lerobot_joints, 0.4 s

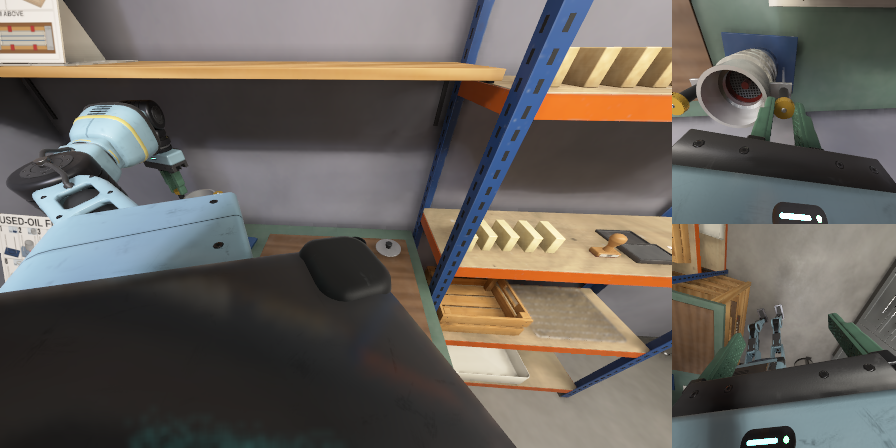R joints 147 43 -101 90 121 -109 49, 431 -259 483, 0 -1 -100, 0 -100 1, 110. L joints 100 127 -78 54 86 -99 152, -84 836 258, 0 0 -100, -70 71 0, 24. Torso joints 491. Base. Head 64 38. Camera 86 78 598, 34 71 -62, 90 -44 0
{"right_j1.pos": 146.7, "right_j2.pos": 42.9, "right_j3.pos": -100.9, "right_j4.pos": 89.7, "right_j5.pos": 121.2, "right_j6.pos": -108.7, "right_j7.pos": 48.8, "right_grip.pos": 100, "left_j1.pos": 100.2, "left_j2.pos": 126.5, "left_j3.pos": -77.8, "left_j4.pos": 54.4, "left_j5.pos": 86.1, "left_j6.pos": -98.7, "left_j7.pos": 152.2, "left_grip.pos": 22, "t1.pos": 491.2, "forward.pos": 0.0, "left.pos": 0.0, "turn_left.pos": 0.0, "pan.pos": 64.1, "tilt.pos": 38.0}

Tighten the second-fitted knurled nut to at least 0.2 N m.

{"right_j1.pos": 146.7, "right_j2.pos": 42.9, "right_j3.pos": -100.9, "right_j4.pos": 89.7, "right_j5.pos": 121.2, "right_j6.pos": -108.7, "right_j7.pos": 48.8, "right_grip.pos": 100, "left_j1.pos": 99.7, "left_j2.pos": 126.9, "left_j3.pos": -78.1, "left_j4.pos": 55.2, "left_j5.pos": 86.6, "left_j6.pos": -98.1, "left_j7.pos": 102.0, "left_grip.pos": 0, "t1.pos": 491.2, "forward.pos": -0.2, "left.pos": 0.0, "turn_left.pos": 0.0, "pan.pos": 64.0, "tilt.pos": 38.1}
